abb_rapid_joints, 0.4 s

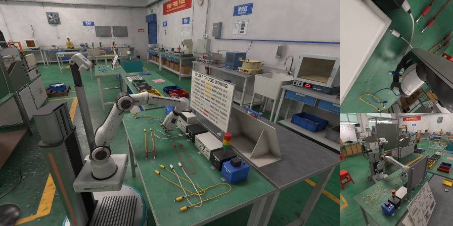R joints -21 25 81 -18 122 55, 478 330 875, -48 74 -46, -21 -61 -77, 0, tips 25 52 154, 26 81 156, 9 64 89, -14 61 79, -31 59 72. Torso joints 295. Base. Camera 469 -904 1554, 4 91 -42, 100 -4 0
MoveAbsJ [-21.2,25.2,81.3,-18.1,121.6,54.9], vmax, fine, tool0;
g_MoveTo 0.0;
Set_thumb [24.7,51.6,154.1];
Set_index [25.7,80.8,156.4];
Set_middle [9.4,64.1,88.9];
Set_ring [-14.1,60.6,79.4];
Set_little [-31.0,59.2,72.2];
Set_torso [295.2];
Set_base [0.0,0.0,0.0];

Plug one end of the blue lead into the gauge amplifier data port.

MoveAbsJ [-20.5,24.6,83.8,-15.2,118.9,55.6], vmax, fine, tool0;
Set_thumb [26.2,60.6,150.1];
Set_index [27.2,70.8,151.4];
Set_middle [9.4,63.7,89.2];
Set_ring [-14.3,61.0,79.1];
Set_little [-30.4,59.2,72.2];
